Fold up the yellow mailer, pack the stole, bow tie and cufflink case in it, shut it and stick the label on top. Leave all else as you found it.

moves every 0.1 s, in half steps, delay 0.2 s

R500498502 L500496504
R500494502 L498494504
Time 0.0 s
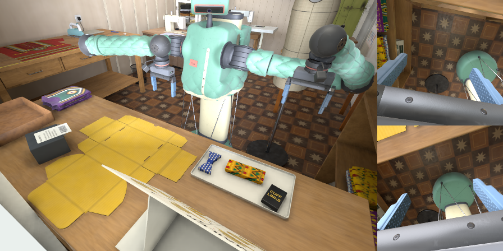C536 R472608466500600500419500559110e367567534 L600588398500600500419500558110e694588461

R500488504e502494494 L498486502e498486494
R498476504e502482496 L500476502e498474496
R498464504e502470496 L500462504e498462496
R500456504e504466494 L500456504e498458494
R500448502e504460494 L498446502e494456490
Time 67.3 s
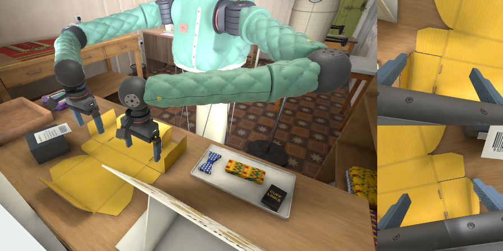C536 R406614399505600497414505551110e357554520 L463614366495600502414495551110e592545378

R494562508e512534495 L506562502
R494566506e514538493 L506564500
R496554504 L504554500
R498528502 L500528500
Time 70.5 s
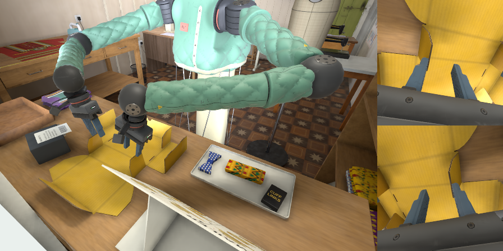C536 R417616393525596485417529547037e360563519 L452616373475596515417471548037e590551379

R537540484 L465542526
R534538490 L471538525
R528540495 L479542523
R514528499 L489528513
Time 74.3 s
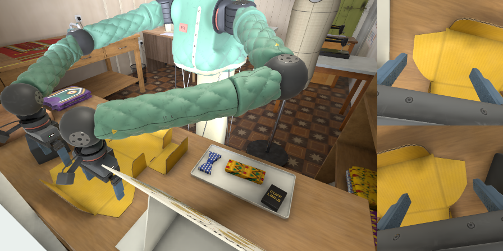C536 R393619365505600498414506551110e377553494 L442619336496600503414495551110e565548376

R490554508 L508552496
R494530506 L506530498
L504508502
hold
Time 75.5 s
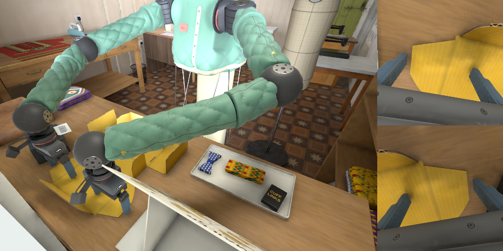C536 R391634366505600498414505551110e379561494 L444634335495600502414495551110e564554377

R518502495500498500500 L487502513
R518500493502498504500 L488500511500500494500
R512496495506500510500 L490496508495500488500
R512492495509500516500 L488490511489500482500
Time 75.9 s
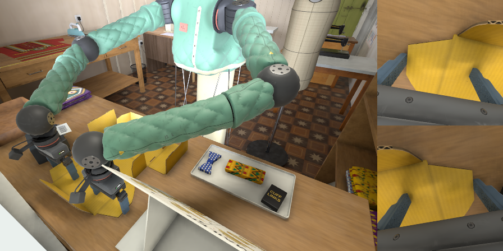C536 R393635365502600499414503551110e381561492 L442635336497600502414496550110e563555377

R514488495511500522500 L486486511487500479500
R518486493511500518500 L483486513489500482500
R522484491506500510500 L481482515494500490500
R528478489500498500500 L475474517500502500500
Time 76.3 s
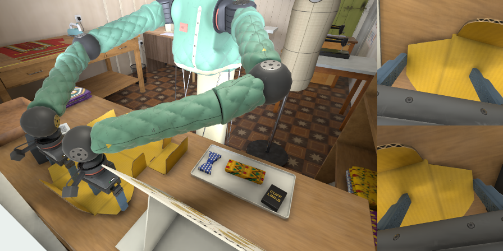C536 R393633365489599506415488550110e385557488 L442633336511599494414512549110e557552377

R534468488494498490496 L469466521506502510496e474498501
R537462486485498475500 L467464523513502525500e500506500
R537464486476500461479 L467464523522502539479e524518501
R532470489474500455500 L473470521526502543500
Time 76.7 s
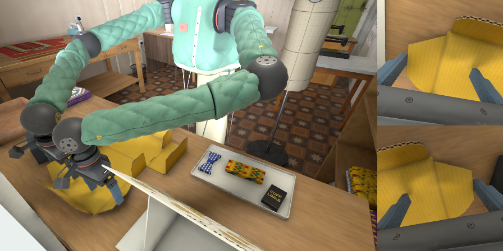C536 R395627363488599507415486550110e388554485 L439627337512599494414513549110e553549376

R530488491476498455472 L475488519526502543472
R520502493478500457500e485550529 L483502513524500541500
R522516493478500459469e491556524 L485516513524500539470
R524526491483500469500 L479526515519500531500
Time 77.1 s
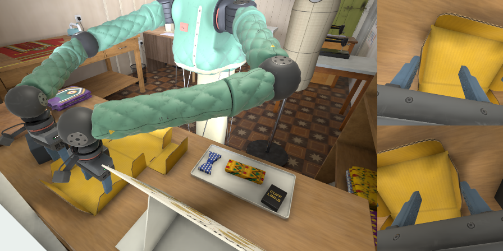C536 R399618361513599492414515549064e381556491 L436618340487599508415485550064e561551376

R528532489489500480486 L475530519513500519486
R528542489496502490500 L473542519
R533538486 L469538521
R532532493 L475532523
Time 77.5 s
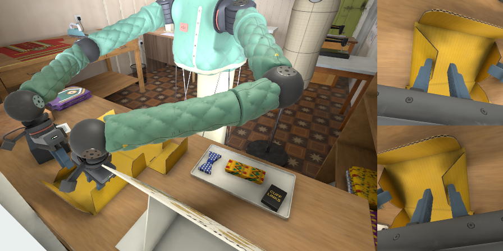C536 R404623358530594483419534547028e380563495 L431622342470594518419465547028e566557377

R524534497 L483530521
R512522501 L491522514
hold
hold
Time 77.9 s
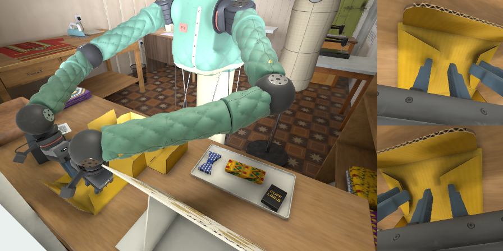C536 R409631356531594482419535548028e383569493 L426631346470593519419464547028e563562378

R502500502
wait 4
R500496502 L500496502
R498480506 L504478502
R492460510e504484490 L510460500e496486496
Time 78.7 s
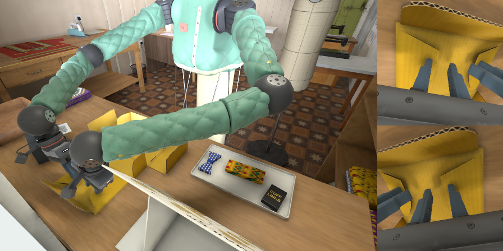C536 R409631356530594482419535548028e384569493 L426631346470593519419464547028e562562378

R485452517500498502500e498474490 L520452495498498498500
R475454521504498506500 L528456491496498494500
R467466523509500514500 L535464486491500486500
R459472526511500520500 L541474480489500480500
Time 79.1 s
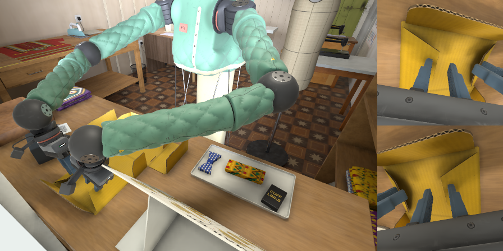C536 R408626357530594483419535547028e381566494 L428625345470594518419465547028e565559377

R453478528511500522500 L545480476487500479500
R451480530511500520497 L547480476489500478500
R459474526509496518497 L541474482493500480500
R475466519509488516492 L534462492497500480507
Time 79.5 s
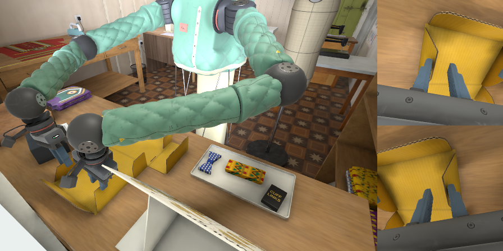C536 R400620362519598489416522549028e378559495 L436620340481598511415478549028e567553376

R500456504505474514500 L527454517505502480500
R522452493503460514494e538466456 L526446537513502477500e464476496
R533466486501448512500e546474452 L528464553523502475500e462486496
R531486485500444508496e548490456 L531484561527502477500e466502500
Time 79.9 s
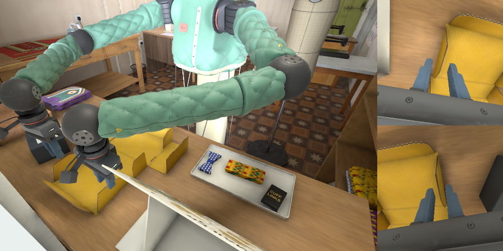C536 R394614365508600496410509542020e377553495 L444613338495599509413491549035e567548376

R531502481498440506500e550502456 L533500567529502477500e472516501
R531504479498436506497e550502458 L535502568529502477500e476518503
R531506481498436508500 L531504563527502479500e476520503
R529506485496436508495 L528504553525500481500
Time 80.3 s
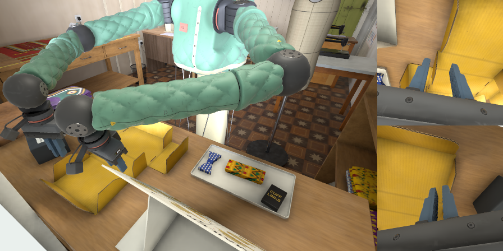C536 R401610361502600498400502503010e382548489 L451609350512596527413497550035e565545375

R526506489496434508500 L522510545521500485500
R518510493496436506500 L518518535518500489500
R516516493496436506500 L513524527516500491500
R514524497496436508500e527514479 L511524520512500493500
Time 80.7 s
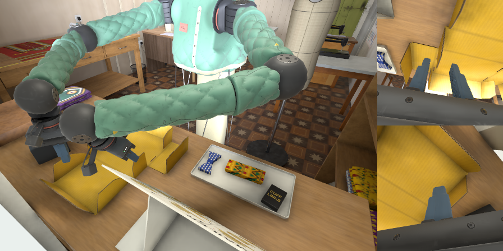C536 R407612357498600496410497457000e386547485 L457611361524587543413500550035e564548376

R510528500496442508500e523514483 L505512512506500496500
R506524500496448506500 L502502506
R504516504498466504500
L500498504
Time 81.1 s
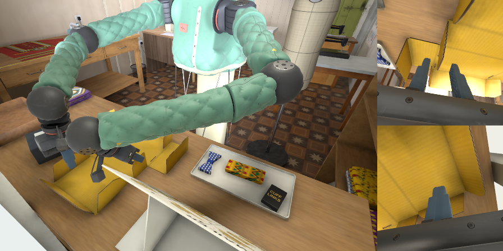C536 R410617355495600493438491422000e387548484 L459616364529582550413500550035e563552376

hold
hold
hold
hold
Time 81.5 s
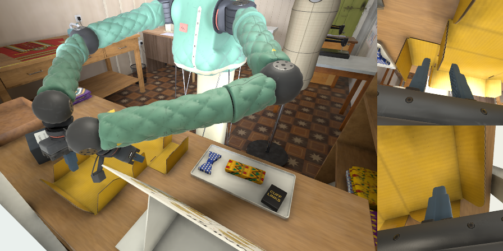C536 R410620355495599491450490414000e387549484 L459616365529582550413500550035e563552376

hold
R502494504
hold
R500496504
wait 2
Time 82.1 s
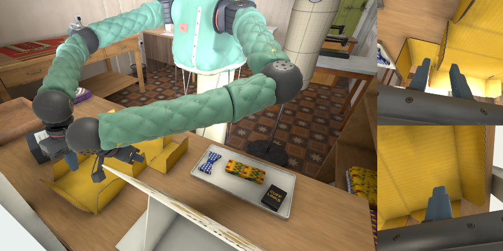C536 R410620355495599491450490414000e387549484 L459616365529582550413500550035e563552376

R500500504 L505510512500500500495
R500502504 L511526520500502500490
R500506504 L515534521
R500506502 L513528519500502500487
R500506502 L509518514
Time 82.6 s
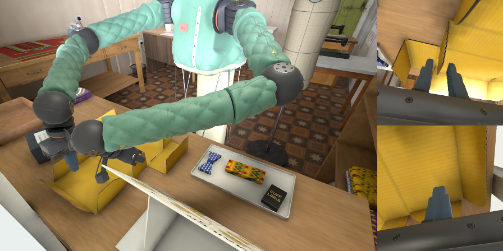C536 R410621355495599491450490414000e387550485 L460620367529582550414500551025e564554376

R498504502 L502506508500500500488
R498506504 L500498504
R498504504
R500502502498502500500 Le482502501
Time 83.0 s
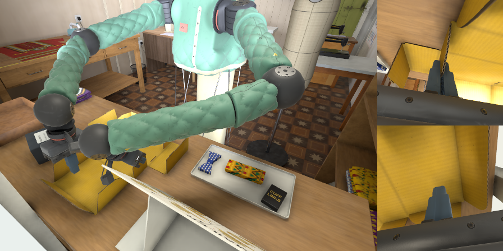C536 R410623355495599491450490414000e388551484 L462624369529582550414500551002e566556377

L500496504496500502500
R500494502496500500500 L502496508488500507500
R498488502494500502500 L507496512479500513500
R498486502 L509496516471502517500
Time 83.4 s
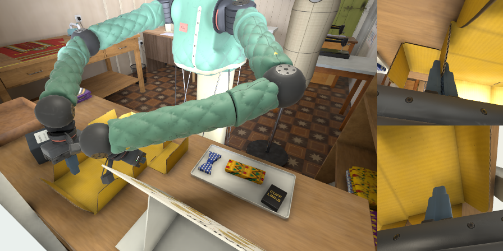C536 R410624355495599491449489414000e388551484 L462624369528583549414500551002e566555377

R500486502496500502500 L511498518467502520500
R500488502 L511500520465500520500
R500490504 L511504522461500522500e546490504
R502496508506500498500 L513510523459500524500
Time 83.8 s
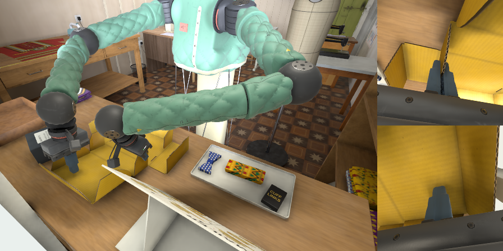C536 R410621355493599487450485415000e386551485 L464623372517594530414500551002e576553377

R505502514512500493500 L515514527457500526500
R511508520516500491500 L515518529457502524500
R513510523514500491500 L515524529457502524500
R515514529510500494500 L515530529463500520500
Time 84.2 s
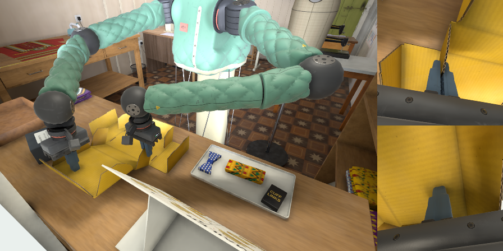C536 R411621356496600493449492414000e387551485 L466623376500600501414499551002e589550378

R518516535508500496500e506514498 L517536531473500515500
R522518541 L515544531484500509500
R522516541 L515550529492502504500
R520514535 L513552525e502520504
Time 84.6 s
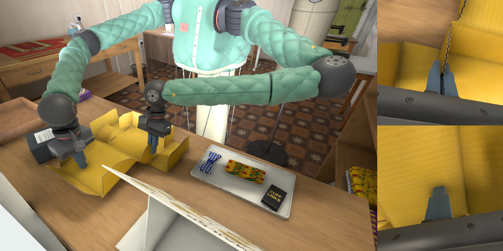C536 R414624362500600500449500414000e387553485 L468625380484595474414500551003e600551381

R513508525 L511548520e494518502
R509506518 L509546514e490518500
R507504512 L507542512508500496500e486514499
Le488512499
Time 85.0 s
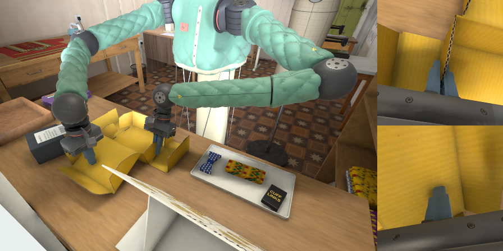C536 R418627369500600500449500414000e383554489 L471631384482593469414500551003e603553382

L502524502
hold
hold
R500484508498500502500
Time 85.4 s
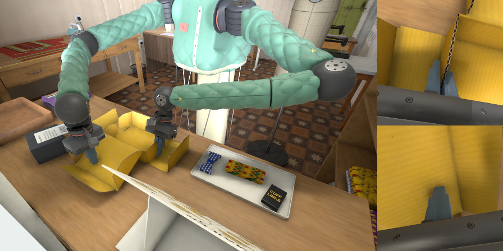C536 R419627369500600500449500414000e382555490 L471633385482594470414500551003e603554383

R505466514494498502500
R509450522492498504500
R511442530490498504500
R516436535488498507500e473466519
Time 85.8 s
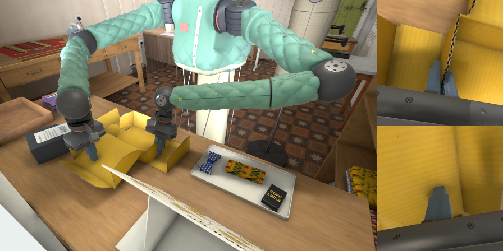C536 R419623371499600497450497414000e380554491 L471633385482594470414500551002e603555383

R518434545488500507510
R526438555492500504507
R529454567496500502533
R532466581
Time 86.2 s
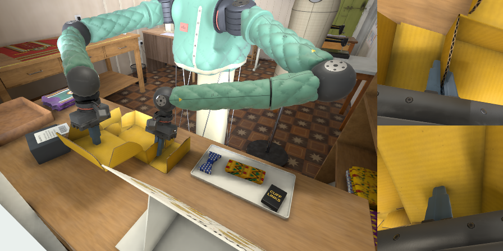C536 R423610379494599489450488414000e373546497 L471633385482594470414500551002e603555383

R532478597500500500540e464496544
R529490613500500500538e458502554
R524500623500500500540e457504560
R518508625502500498539e457508564
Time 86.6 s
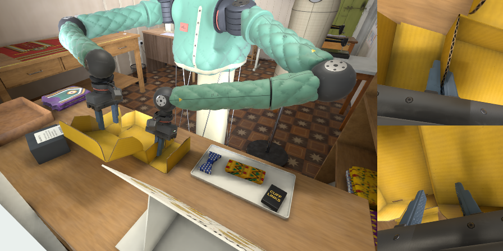C536 R430604396493599487451486414062e365543507 L471634385482594470414500551002e603555383

R511510620502500498500
R507514610
R504518598
R501524570
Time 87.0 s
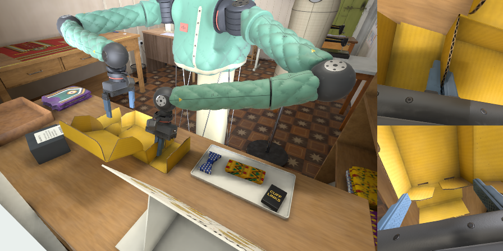C536 R433606421493599487451485414110e355543521 L471634385482594470414500551002e603555383

R500528536
R501538514 L500514498
R500544504
R496538498
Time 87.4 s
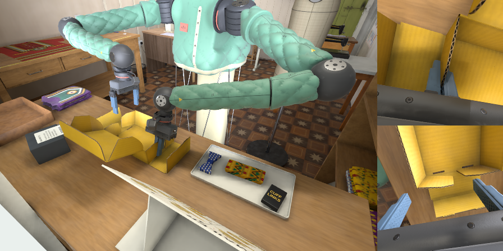C536 R434611433493599487451486414110e350547530 L471634385482594470414500551002e603555383

R492524490
R483514475
R476508461
R481510469e509502484
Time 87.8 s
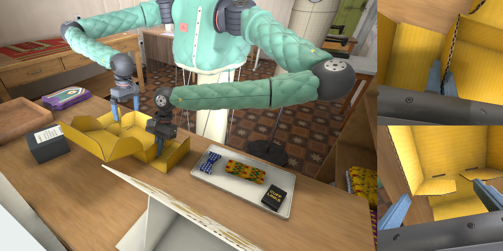C536 R433619431494599488451486414110e351551530 L471634385482594470414500551002e603555383

R491514486
R498520500
R498524504
R498522504
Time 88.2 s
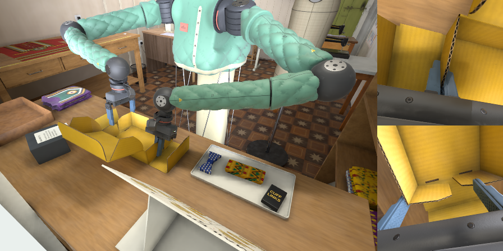C536 R430620426493599487451485414110e352551528 L471634385482594470414500551002e603555383

R498522502506500498497
R498520502
hold
hold
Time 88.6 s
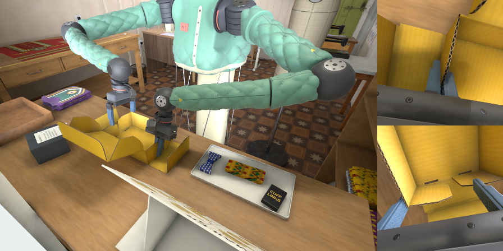C536 R430621426491598484451482415109e352552528 L471634385482594470414500551002e603555383

R498518504
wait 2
L500504500506500496516
L500500500506500496520
L500498500
L500492504
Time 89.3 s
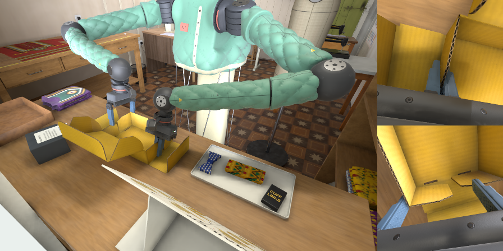C536 R430621426491598484451482415106e352552528 L471634385482594470414500552014e602555382

L502470508
L507444514500500500503
L509424518
L511416520502500500526e508466498
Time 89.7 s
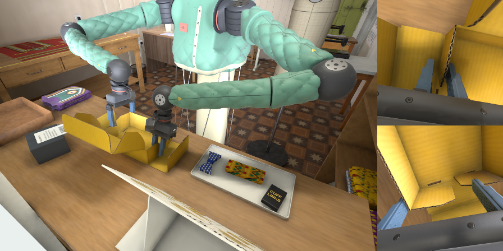C536 R430622425492599485451483415106e352552528 L472630385483595472414500552025e603554382

L515416511506500498500
L520426505510498494530
L528446495516498491500
L529466487522500489517
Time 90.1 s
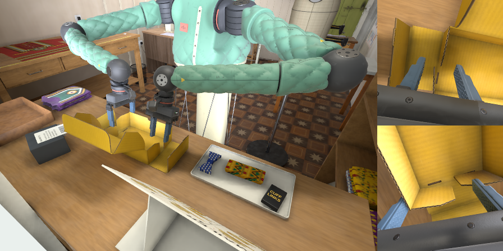C536 R430622425492599485451483414107e352552528 L475614388484595475414499551061e606547382

L527486479526500489500
L523494475526500491514
L519498473524500493500
L515502477520500493507
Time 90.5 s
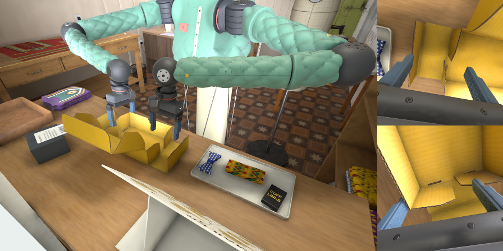C536 R430622425492599485451483414107e352552528 L480608384491599490414498551099e610543383

L507508486512500495500
L502518496506502498500
L498548502e486516497
L494578504e478526495
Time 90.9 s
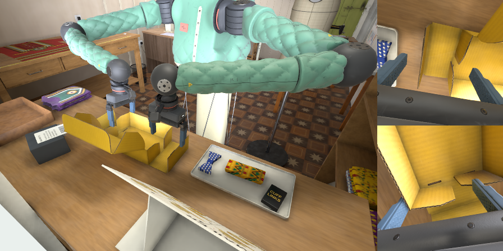C536 R430622425492599485451483414107e352552528 L483610380495600502414495550110e611543384

L494590506e476532495
L494578506
L496546504
L498516504
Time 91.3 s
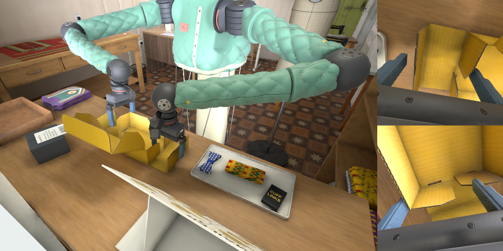C536 R430622425492599485451483414107e352552528 L482625380496600503414495551110e609547383

hold
hold
R500512506 L492514504502496502500
R498514504506500496497 L484528507
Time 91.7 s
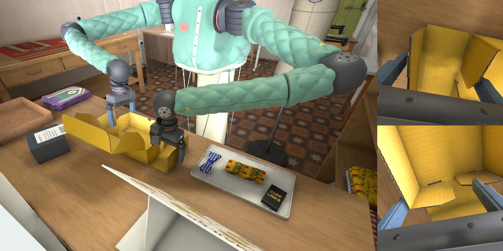C536 R430622425492599485451483414107e352552528 L482630381495600503414495551110e608550384

R498516502 L480526511502496502500
R498516502508500496495 L478510511500498504500
L482498511502498504500
R500518506 L488492509504500506500
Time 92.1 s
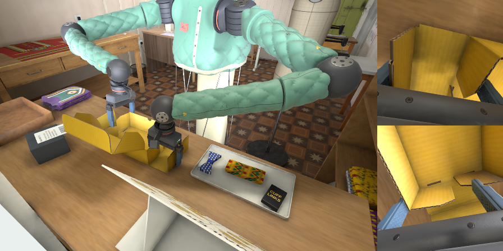C536 R429622425492598484451482415102e352552529 L479634382494600504413493549110e606552383

R500518506508500496500 L490478508507500514500
L492462506511500524500
L492450508511502532500
L490444508512502538500
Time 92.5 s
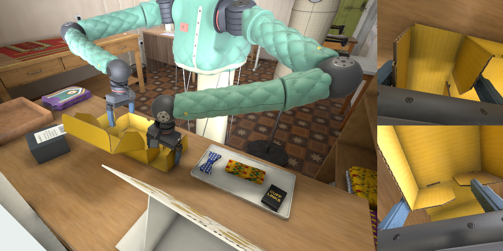C536 R429622424491598484451482415102e352552528 L477632383488599507413486548110e607553383

L487442513510502542500e555488522
L485444513510502542500
L483450517510502540500
L481458517508502538496
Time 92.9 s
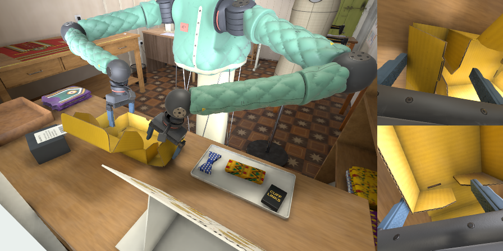C536 R429622424491598484451482415102e352552528 L476621384463592515421460547110e618550388

R500516508508500496497 L481468517504504536500
L483476517501504532492
R500514508 L483482517501504528500
L481488517501504526494
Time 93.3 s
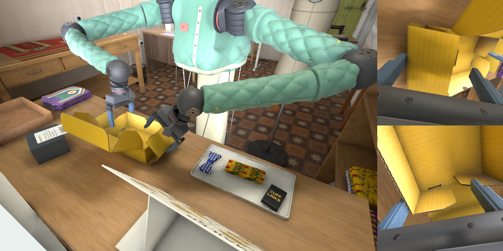C536 R429622424491598484451482415102e352552528 L472614387442579520435440546102e627549392

L479494517499504522500
L483500517499502518493
L489504513
L496508506500502504485
